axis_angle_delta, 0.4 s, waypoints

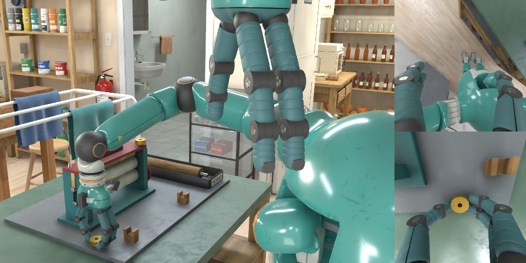R 437 -405 891, 0 0 -100, -71 70 0, 29, tips 0 -25 146, 12 23 147, -12 19 147. L 316 195 1325, 0 0 -100, 0 -100 0, 126, tips 0 75 145, 12 -74 147, -12 -74 147. Base. Camera 449 521 1416, -26 -93 -27, -96 27 1

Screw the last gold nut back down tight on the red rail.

right position: 0.0 0.0 0.3; gripper: 0.9; thumb: 0.0 2.7 -1.1; index: 0.0 -2.2 -0.7; middle: 0.0 -1.9 -0.8
left position: 0.0 0.0 0.0
base: 0.0 0.0 0.0
